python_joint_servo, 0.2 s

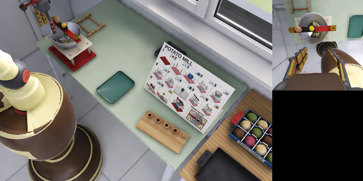R joints -9 -16 25 119 1 52 34, 389 59 309, -1 1 -100, -42 -91 0, 80. Torso joints 181. Base. Camera -389 -692 1254, 50 18 -85, 33 -94 0
arm.servo_j([-0.156, -0.287, 0.443, 2.083, 0.009, 0.905, 0.586])
arm.gripper.move(0.080)
torso.move(0.181)
base.move(0.000, 0.000, 0.000)

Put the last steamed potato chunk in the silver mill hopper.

finish()
